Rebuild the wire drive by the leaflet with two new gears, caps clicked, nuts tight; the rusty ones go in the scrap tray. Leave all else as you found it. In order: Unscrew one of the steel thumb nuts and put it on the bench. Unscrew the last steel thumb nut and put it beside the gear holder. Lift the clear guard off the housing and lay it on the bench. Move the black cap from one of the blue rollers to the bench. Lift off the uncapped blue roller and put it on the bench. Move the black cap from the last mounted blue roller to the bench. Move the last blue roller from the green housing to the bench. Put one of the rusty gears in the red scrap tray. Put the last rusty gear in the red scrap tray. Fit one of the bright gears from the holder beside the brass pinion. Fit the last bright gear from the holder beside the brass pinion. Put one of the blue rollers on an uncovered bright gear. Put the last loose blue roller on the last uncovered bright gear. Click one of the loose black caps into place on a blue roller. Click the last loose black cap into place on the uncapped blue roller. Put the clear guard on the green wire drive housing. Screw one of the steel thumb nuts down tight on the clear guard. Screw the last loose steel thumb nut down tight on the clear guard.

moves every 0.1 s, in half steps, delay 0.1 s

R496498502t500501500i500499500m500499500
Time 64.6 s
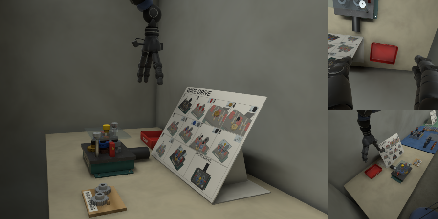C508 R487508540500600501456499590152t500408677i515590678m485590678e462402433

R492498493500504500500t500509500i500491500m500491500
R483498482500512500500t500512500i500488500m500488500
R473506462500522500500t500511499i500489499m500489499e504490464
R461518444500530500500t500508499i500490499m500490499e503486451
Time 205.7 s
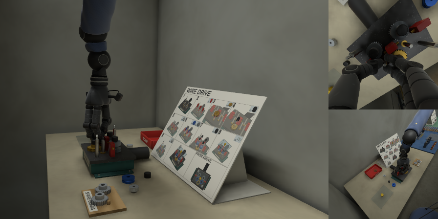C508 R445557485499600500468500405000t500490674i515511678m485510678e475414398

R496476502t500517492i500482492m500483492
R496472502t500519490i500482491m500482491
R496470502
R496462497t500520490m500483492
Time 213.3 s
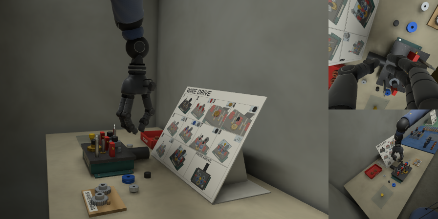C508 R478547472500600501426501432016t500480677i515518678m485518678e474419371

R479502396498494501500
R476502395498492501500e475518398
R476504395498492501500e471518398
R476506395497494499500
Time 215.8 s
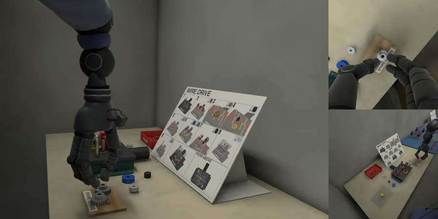C508 R463562404500600500438500421016t500480677i515518678m485518678e449448303

R503524501t500502500i500499500m500499500
R498522501t500504499i500497499m500496499
R496518502t500501500i500499500m500499500
R496514502t500504499i500496499m500496499e500524491
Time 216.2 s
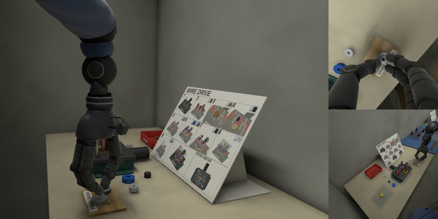C508 R464567404500600500438500421007t500485676i515514678m485514678e450450303

Rt500507497i500494498m500494498
Rt500500501i500500501m500501500
Ri500502501m500502501
Rt500500502i500499501m500498501
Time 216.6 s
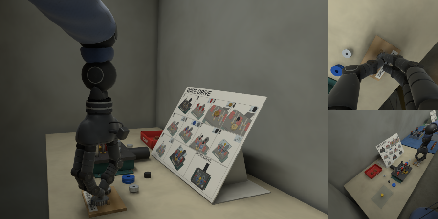C508 R464568404500600500438500421000t500488676i515511678m485511677e450452303

R498498501t500504500i500495500
Rt500505500i500495500m500495500
Rt500503499i500499499m500499499
Rt500506497i500495497m500495497
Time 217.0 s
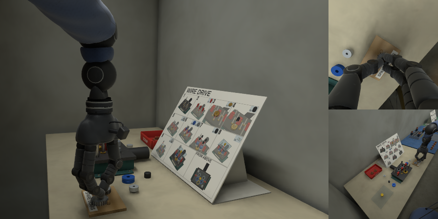C508 R464568404500600500438500421000t500491676i515509679m485509678e450452303

Rt500510495i500491496m500491496
Rt500508496i500492497m500492497
R496496502t500510495i500491496m500491496
R496484502t500512495i500490496m500490496
R498468501t500510495i500491496m500491496
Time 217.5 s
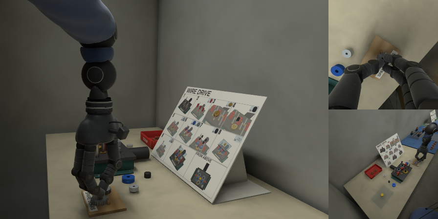C508 R464568404500600500438500421000t500492676i515509678m485509678e450451303

R497444504500496500500t500508496i500493497m500493497
R495424507500494500500
R494408519498492501500t500510495i500492496m500492496e491458505
R492398532498490501500t500511495i500491496m500491496e497442520
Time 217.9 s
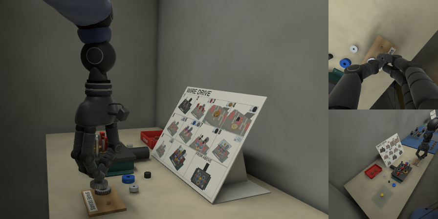C508 R464553406500600500441500419000t500492676i515509678m485508678e448446302

R487402548498490501500t500513494i500490495m500490495e505432536
R483412561498490501500e513428550
R479424579498490501500e522422567
R476440592498490501500e529424584
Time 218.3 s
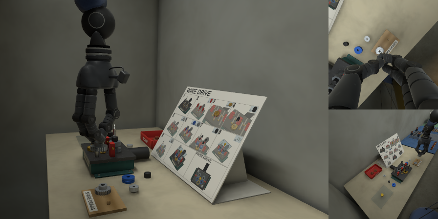C508 R461535418500600499448499415000t500491676i515509678m485508678e451429314

R475458602499490503500e534432593
R472474605501490502500e535442599
R470488606501490502500e537456603
R470496609501488502500e538462609
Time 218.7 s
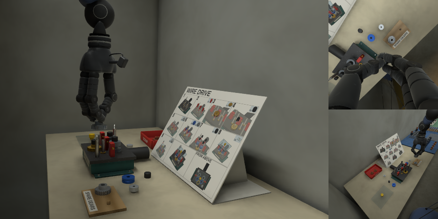C508 R456529439499600498454498411000t500491676i515509678m485508678e458414337

R470508609501488502500e539474611
R470514606503490501500e535484613
R470522606503490501500e533490614
R470526606503490501500e532496616
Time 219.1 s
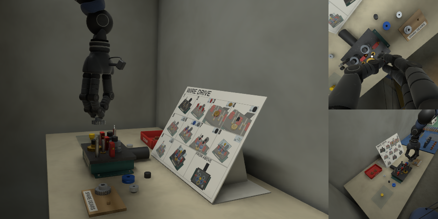C508 R450532461499600497461497408000t500491676i515509678m485508678e466408363

R470530602503490501500e529506614
R473532594502490499500e525512607
R479530575502492499500e520516585
R483524554503494501500e514516560
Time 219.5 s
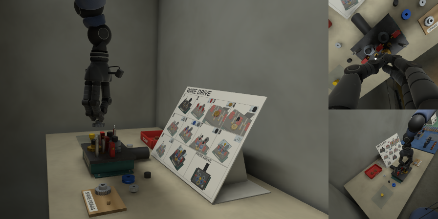C508 R446539480499600497468497405000t500491676i515509678m485508678e471408387

R490518528e511516528
R494512510e509514504
Re506512499
hold
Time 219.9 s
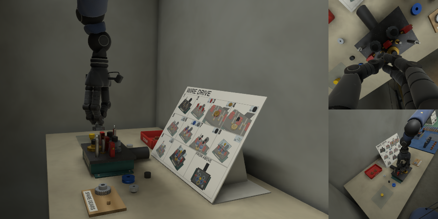C508 R445542484499600498469498405000t500491676i515509678m485508678e472410391

hold
R496508502
R496518502
R498520501
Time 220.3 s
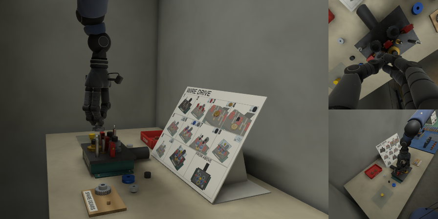C508 R445544484499600498469498405000t500491676i515509678m485508678e473412392

R498514501
R498510501
R496508500
R496504502
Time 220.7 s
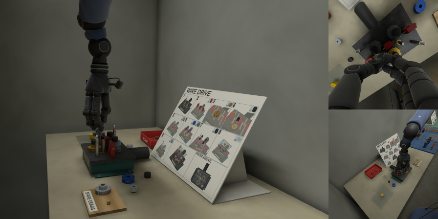C508 R445547484499600498469498405000t500491676i515509678m485508678e475414393

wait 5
R497498499
hold
hold
R496508500t500512494i500491496m500491496
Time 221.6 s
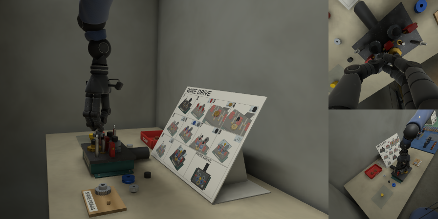C508 R445548484499600498469498405000t500491676i515509678m485508678e475414393

R496518500t500510495i500492497m500492497
R496522502t500509496i500493497m500493497
R496516502t500508496i500494497m500494497
R497514504t500507497i500494498m500494498
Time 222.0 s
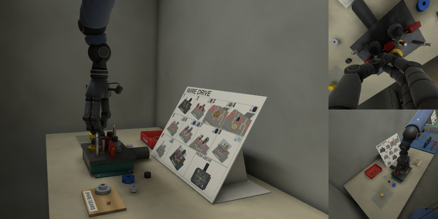C508 R445552484499600498469498405000t500491676i515509678m485508678e476417394

R497514504i500495498m500495498
R496516502t500506498
R496520500t500505498e506512506
R497524499498500501500
